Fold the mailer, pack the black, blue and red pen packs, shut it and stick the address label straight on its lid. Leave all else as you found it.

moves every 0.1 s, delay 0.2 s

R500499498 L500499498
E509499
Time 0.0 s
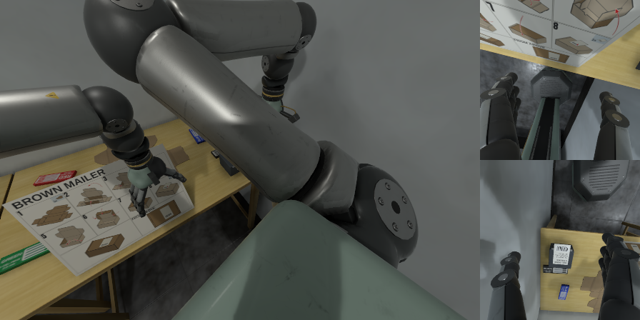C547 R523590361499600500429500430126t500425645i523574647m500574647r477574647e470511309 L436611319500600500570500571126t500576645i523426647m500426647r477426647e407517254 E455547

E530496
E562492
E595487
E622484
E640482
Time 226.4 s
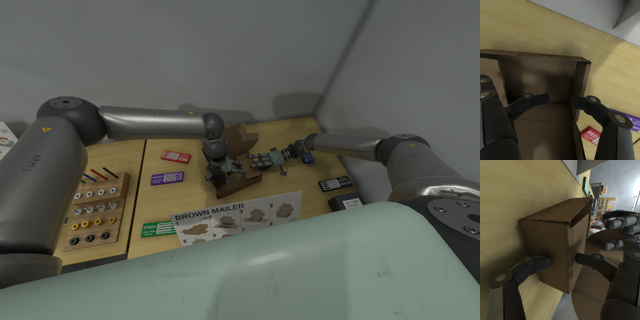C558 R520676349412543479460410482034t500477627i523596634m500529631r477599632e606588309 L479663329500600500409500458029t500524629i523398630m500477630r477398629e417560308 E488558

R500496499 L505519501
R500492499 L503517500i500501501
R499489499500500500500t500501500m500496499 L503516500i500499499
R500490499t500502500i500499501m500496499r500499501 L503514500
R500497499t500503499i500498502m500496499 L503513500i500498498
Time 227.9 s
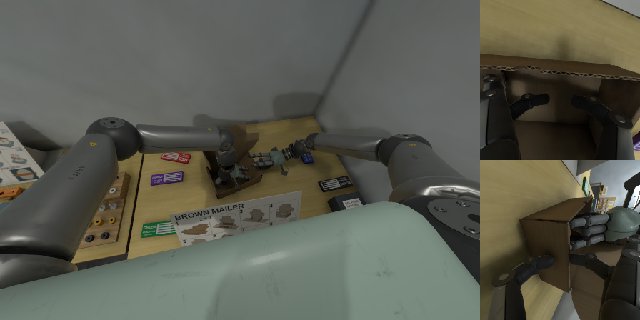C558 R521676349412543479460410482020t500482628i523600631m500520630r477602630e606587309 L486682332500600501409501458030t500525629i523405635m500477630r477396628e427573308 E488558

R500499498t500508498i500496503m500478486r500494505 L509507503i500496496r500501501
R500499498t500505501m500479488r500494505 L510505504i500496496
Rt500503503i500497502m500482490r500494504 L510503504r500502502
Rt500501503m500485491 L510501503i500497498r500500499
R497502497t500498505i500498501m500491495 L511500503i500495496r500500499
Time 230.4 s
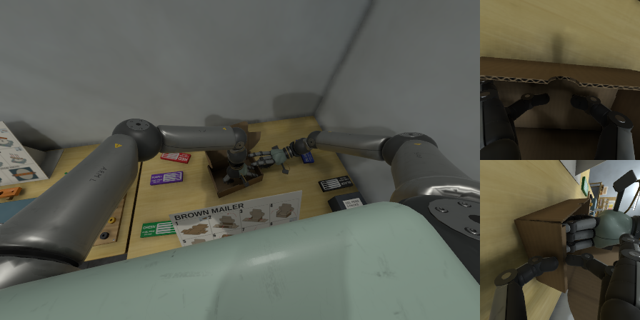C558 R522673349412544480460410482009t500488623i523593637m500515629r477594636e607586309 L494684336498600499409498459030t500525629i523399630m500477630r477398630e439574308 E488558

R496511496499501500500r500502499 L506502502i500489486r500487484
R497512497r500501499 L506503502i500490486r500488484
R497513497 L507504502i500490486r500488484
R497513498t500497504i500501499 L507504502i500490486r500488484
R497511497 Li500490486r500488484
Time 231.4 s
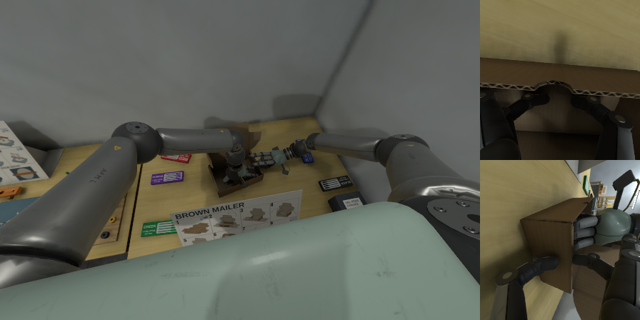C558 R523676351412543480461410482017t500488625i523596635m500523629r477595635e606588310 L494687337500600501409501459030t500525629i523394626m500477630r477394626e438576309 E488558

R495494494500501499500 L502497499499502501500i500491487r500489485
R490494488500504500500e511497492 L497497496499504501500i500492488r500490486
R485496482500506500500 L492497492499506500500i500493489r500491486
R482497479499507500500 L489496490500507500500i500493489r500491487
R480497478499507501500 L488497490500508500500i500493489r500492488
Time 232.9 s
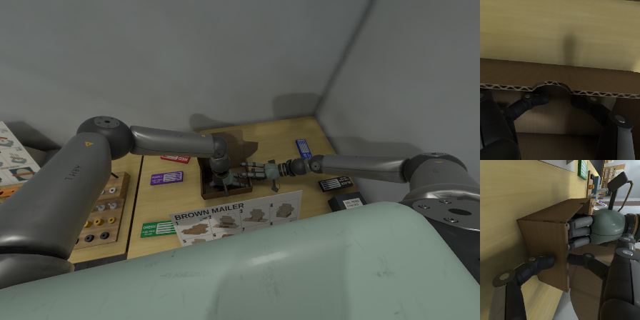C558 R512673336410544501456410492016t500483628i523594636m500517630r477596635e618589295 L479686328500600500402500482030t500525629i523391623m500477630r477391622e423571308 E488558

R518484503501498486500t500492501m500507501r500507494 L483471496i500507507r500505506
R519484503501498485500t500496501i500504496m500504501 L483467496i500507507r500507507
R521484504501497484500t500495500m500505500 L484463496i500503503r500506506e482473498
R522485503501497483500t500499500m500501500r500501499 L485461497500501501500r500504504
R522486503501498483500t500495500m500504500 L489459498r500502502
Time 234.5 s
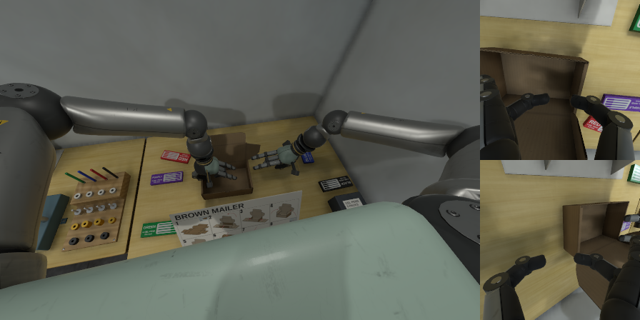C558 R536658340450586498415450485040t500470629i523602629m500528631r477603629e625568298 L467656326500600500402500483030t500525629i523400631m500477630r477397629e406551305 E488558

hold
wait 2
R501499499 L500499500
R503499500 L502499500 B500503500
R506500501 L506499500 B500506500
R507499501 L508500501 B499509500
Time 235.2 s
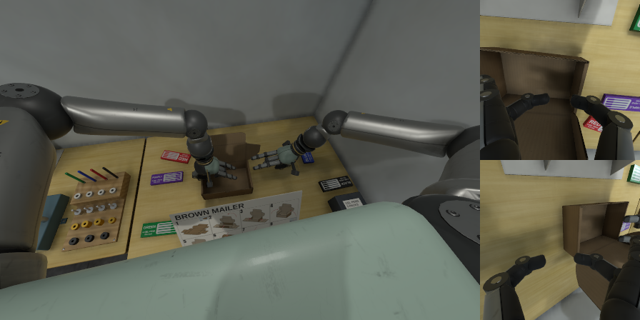C558 R536658339449586498415450485040t500470629i523602629m500528631r477603629e625568298 L468656326500600500402500483030t500525629i523400631m500477630r477397629e406551305 E488558

R509499502 L509500502 B499512500
R511499502 L511499502 B499514500
R511499502 L512499502 B499513500
R511499503 L512499502 B499512500
R511499502 L510499502 B499510500
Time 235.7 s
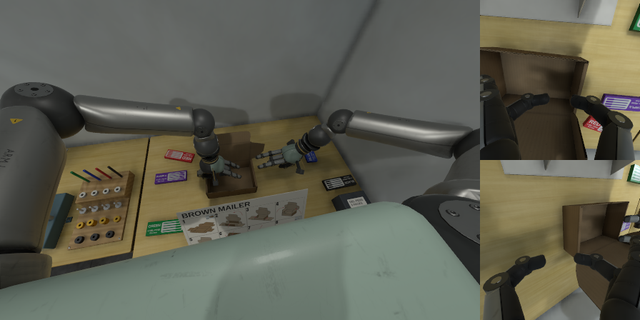C558 R541658341449586498415450485040t500470629i523602629m500528631r477603629e628566296 L473656327499600500402499483030t500525629i523400631m500477630r477397629e411552307 E488558

R507499501 L508499501 B499507500
R503500500 B500504500
hold
R500499499 L499500499
hold
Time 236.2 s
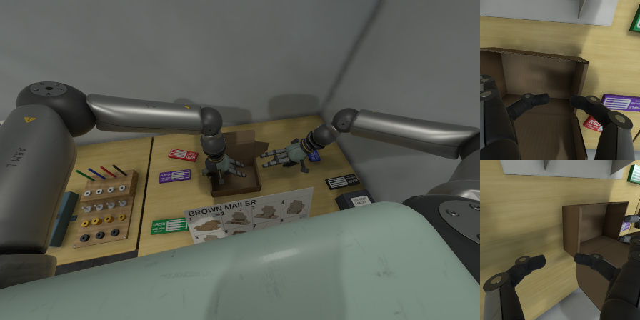C558 R545658342449586498415450485040t500470629i523602629m500528631r477603629e628565295 L477656329500600500402500483030t500525629i523400631m500477630r477397629e416552309 E488558

hold
R499499499
L499499499
R499499499
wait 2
Rt500499502i500499501m500501502r500499501
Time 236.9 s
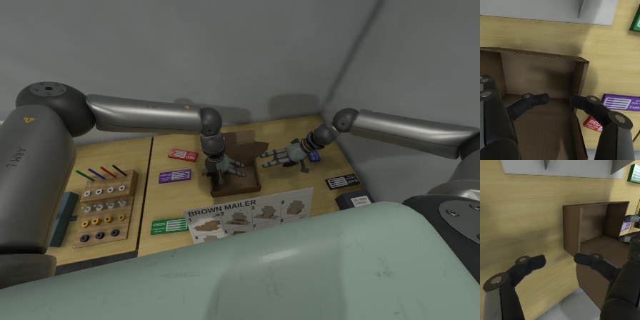C558 R545658342450586498415450485040t500470629i523602629m500528631r477603629e628565294 L477656329500600500402500483030t500525629i523400631m500477630r477397629e415552308 E488558

Rt500491509i500493506m500510509r500493506
Rt500477516i500483512m500526516r500483512
Rt500464515i500476515m500538514r500477515
Rt500466508i500479512m500533506r500478512
Rm500519500
Rt500487498m500508499
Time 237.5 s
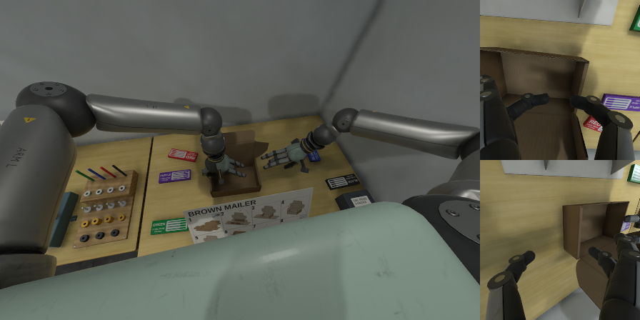C558 R545658342450586498415450485100t500443646i523583642m500561648r477584642e628565294 L477656329500600500402500483030t500525629i523400631m500477630r477397629e415552308 E488558

Ri500497501
hold
Lt500501502i500498498m500498502r500501501
Lt500510510i500504503m500489510r500507506
Lt500527517i500510508m500471517r500517513
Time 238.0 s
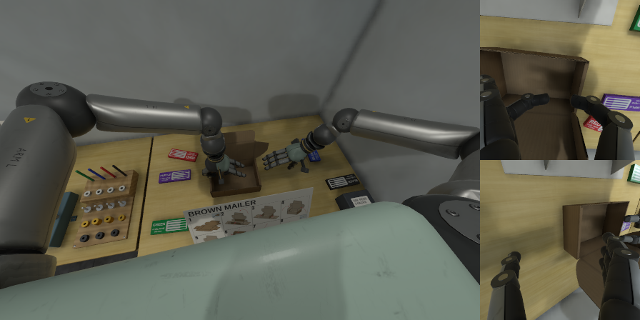C558 R545658342450586498415450485126t500425645i523574647m500574647r477574647e628565294 L477656329500600500402500483030t500525629i523400631m500477630r477397629e415552308 E488558

Lt500540515i500517511m500458514r500521514
Lt500537507i500520510m500463505r500519511
Lr500514507
Lt500515497i500508503m500490498r500508503
Lt500508498
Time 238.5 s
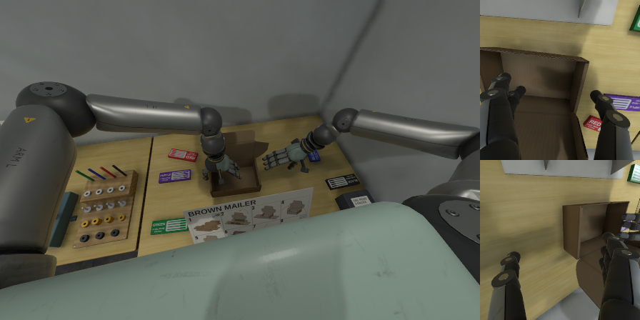C558 R545658342450586498415450485126t500424645i523574647m500574647r477574647e628565294 L477656329500600500402500483107t500561648i523418644m500436648r477418643e415552308 E488558

Lm500498500
R506498498499503499500t500503500i500498500m500497500r500497500 L490499494
R520495497497510497500t500505502i500498501m500497501r500497501 L472497485
R531492496496516495500t500501500i500499500m500499500r500499500 L458496477
R534491496496518494500t500502500i500497500m500498500r500497500 L453496475
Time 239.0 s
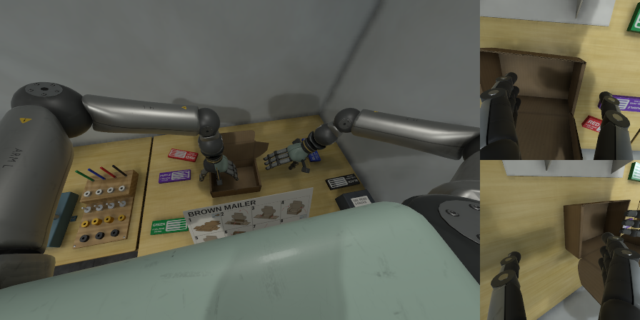C558 R547657342450587498414450489126t500426645i523572647m500572647r477572647e628565293 L474656327499600500402499483126t500576645i523426646m500426646r477426646e413552307 E488558

R534492496496517494500t500503499i500496499m500496499r500496499 L452496480e457493478
R535493497495517494500i500496499 L450496489e460491475
R535493497495517495500t500503499i500496499m500496499r500496499 L452497502e465492476
R535493498496518495500t500503500i500495500m500495500r500496500 L454499516e476494481
R534495497496517494500t500503500i500494500m500495500r500494500 L459499527
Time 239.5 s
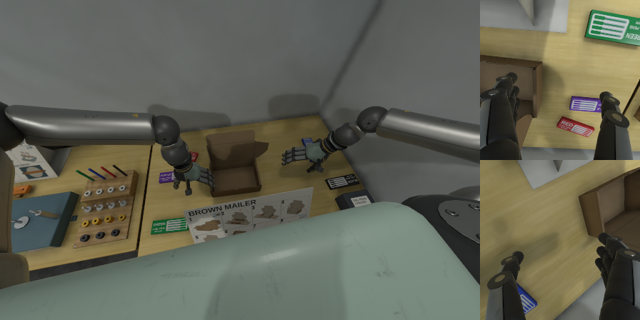C558 R567654341460592506411460523120t500430645i523567646m500567647r477567646e635558283 L448655318500600500402500483126t500576645i523426646m500426647r477426646e390549297 E488558

R535496497495517494500t500504500m500495500 L464499535500499500500
R535498497495517494500t500504500i500494500m500495500r500494500 L469500539500496500500t500498500i500501500m500501500r500501500
R534499497496517495500i500496500m500496500 L474501539500492501500t500495502i500503501m500503501r500503501
R534501497495518495500t500505499i500495500m500495500r500495500 L479502535500489501500t500499500i500501500m500501500r500501500
R534503497495517494500m500496500 L485502528501487500500t500497500i500504500m500503500r500504500e509503508
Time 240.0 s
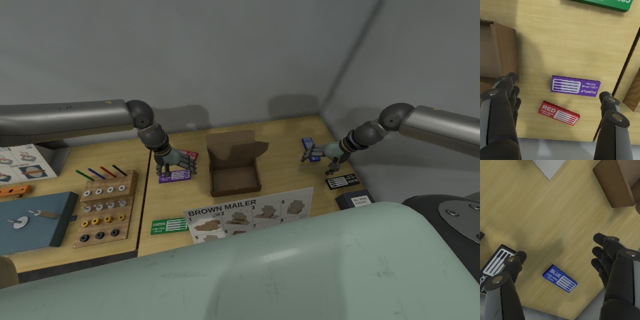C558 R587651339472596509420472554107t500435645i523559646m500560646r477559646e639553275 L429654336500600500402500478126t500575645i523426647m500427647r477426647e383547290 E488558

R534505497496517494500t500506499i500495500m500494500r500495500 L490502524501485500500t500497500i500504500m500504500r500504500e511504509
R533507496496517494500t500504500 L492502520501485500500t500496500i500504500m500504500r500504500e510504509
R533508497495517494500t500506500i500494500m500494500r500494500 L494502517501486500500i500504500m500504500r500504500e510505508
R534509497495518494500t500504500 L495502516500486500500t500497499i500504499m500504499r500504499
R533509497496518494500t500506500i500494500m500495500r500494500 L496502514500486500500i500504499m500503499r500504499
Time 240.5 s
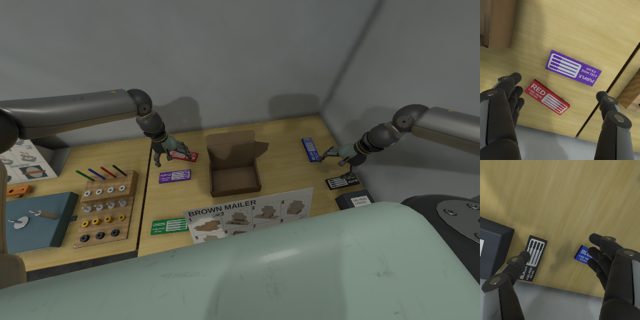C558 R606655338485599508441485579093t500442645i523553646m500553646r477553646e640551271 L422656350500600500411500454120t500570646i523432647m500432647r477432647e387550294 E488558

R534509497496517494500t500504500 L497502514501486500500t500497500i500504500m500504500r500504500
R533508497496517495500t500506500i500495500m500495500r500495500 L498502513501486500500t500495500i500505500m500505500r500505500
R533509497495517495500t500504500 L498502512500486500500t500496500i500505500m500505500r500505500
R526507497496514495500t500504500 L498502512500486500500t500495500i500505500m500505500r500505500
R513502498t500504500 L498502512500486500500i500505500m500505500r500505500
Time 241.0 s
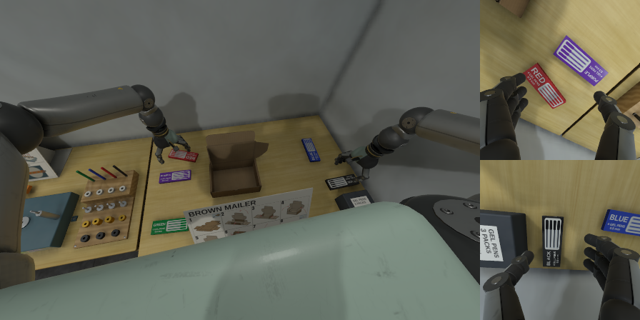C558 R623660337496600503466496594082t500447645i523547646m500547646r477547646e639552272 L420658358500600500425500434110t500566645i523438647m500438647r477438647e393553298 E488558

Rt500505500 L498502511500486501500t500495499i500505500m500505500r500506500
Ri500497500m500497500r500497500 L498502511501486501500t500493499i500505500m500505500
Rt500500501i500499500m500499500r500499500 L498501512501486500500t500495499i500505500m500505500r500506500
R499499499t500501500m500499500 L498502511500486500500t500497500i500505500m500505500
Rm500501500 L499502511500486500500t500496500i500505500m500505500r500506500
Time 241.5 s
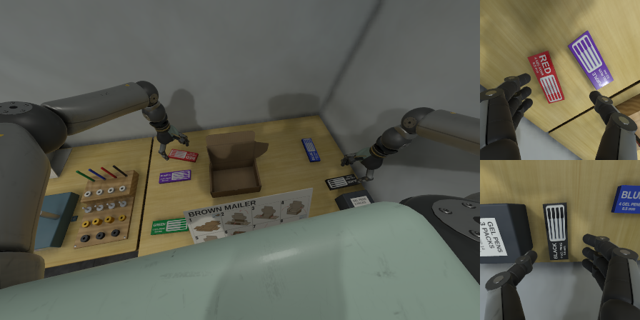C558 R631662336500600500478500598073t500453645i523544646m500544646r477544646e639553273 L419659365499600500446499416095t500558645i523446646m500446647r477446646e399557301 E488558

L499502512501486500500i500504500m500505500
R499499499 L499502512501486500500t500494500i500505500m500505500r500505500
L498502511500486500500t500496500i500504500m500505500
L499501509500488500500t500496500i500503500
Lt500496500
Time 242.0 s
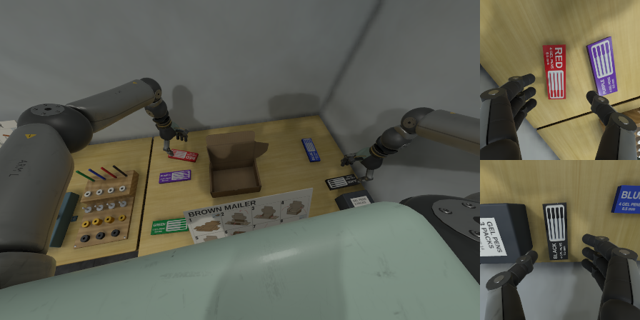C558 R631662336500600500478500598072t500454645i523543646m500544646r477543646e639553273 L419661373500600500472500404081t500552645i523454646m500453646r477454646e408561305 E488558

L499499499t500495500
Lt500497500i500502500m500502500r500502500
Lt500493500i500505500m500504500r500505500
Lt500499500i500501500m500499500r500501500
Lt500499500i500499500m500499500r500499500
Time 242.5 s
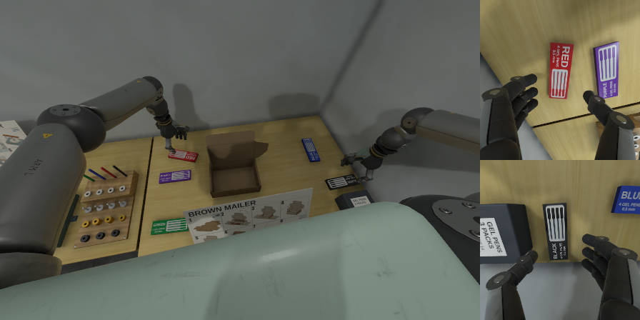C558 R630662336500600500478500598072t500454645i523543646m500544646r477543646e639553273 L418661375500600500480500402073t500547645i523456646m500457646r477456646e413563307 E488558

L500499497m500498500
hold
hold
hold
R500519496
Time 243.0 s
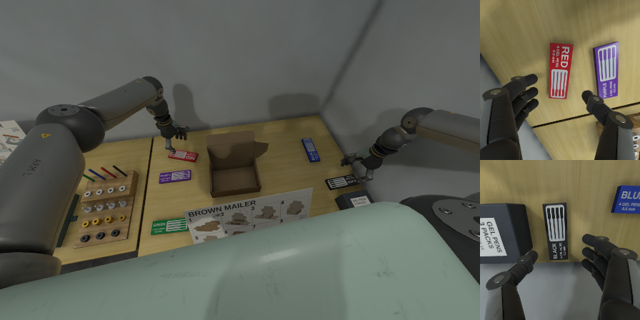C558 R630662336500600500478500598072t500454645i523543646m500544646r477543646e639553273 L419661375500600500480500402071t500545645i523456646m500456646r477456646e412563306 E488558

R501538493
R501542493
R500535495i500499500m500499500r500499500
R499530496t500501500
R499524497
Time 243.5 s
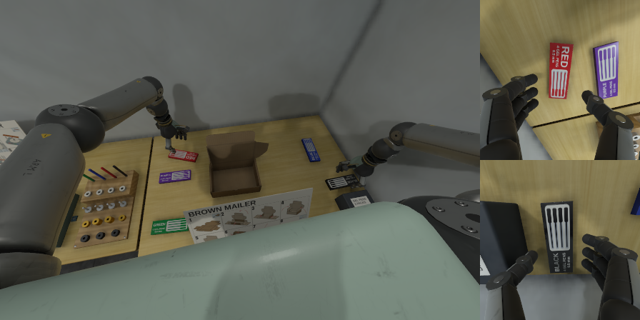C558 R631677334500600500478500598072t500454645i523543646m500544646r477543646e637558277 L419661375500600500480500402071t500545645i523456646m500456646r477456646e412563306 E488558

R499513499
hold
hold
Rt500502500i500498500m500498500r500498500
Ri500499500m500499500
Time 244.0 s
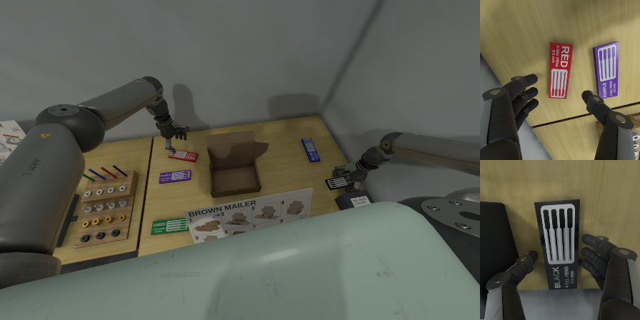C558 R631686334500600500478500598070t500455645i523543646m500543646r477542646e636562280 L419661375500600500480500402071t500545645i523456646m500456646r477456646e412563306 E488558

Rt500506500i500497500m500497500r500497500
Rt500510499i500495500m500494500r500494500
Ri500495500
Rt500510499i500493500m500493500r500493500
Rt500500501i500499501m500499501r500499501
Rt500500501
Rm500498500
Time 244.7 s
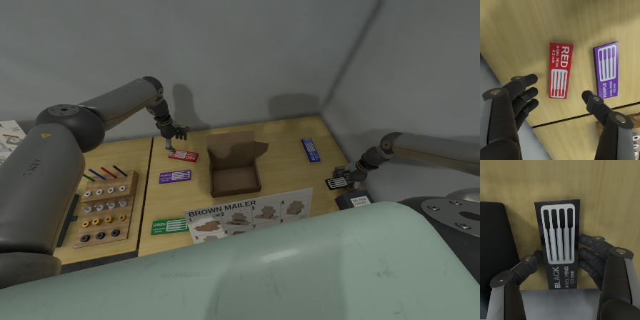C558 R631686334500600500478500598055t500465644i523537646m500538646r477537646e636562280 L419661375500600500480500402071t500545645i523456646m500456646r477456646e412563306 E488558

Ri500499500m500499500
Rt500505499i500497499m500497499r500497499
Rt500509498i500495499m500495499r500495499
Rt500511498i500494499m500494499r500494499
hold
R499497498t500510499i500493500m500494500r500493500
R499486498t500510498i500493499
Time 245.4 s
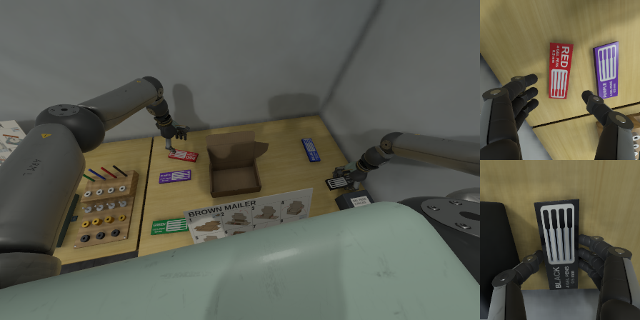C558 R631686334500600500478500598052t500466644i523536646m500536646r477536646e636562280 L419661375500600500480500402071t500545645i523456646m500456646r477456646e413563306 E488558

R500472500
R501460500
R500457499
R499472499
R499489499
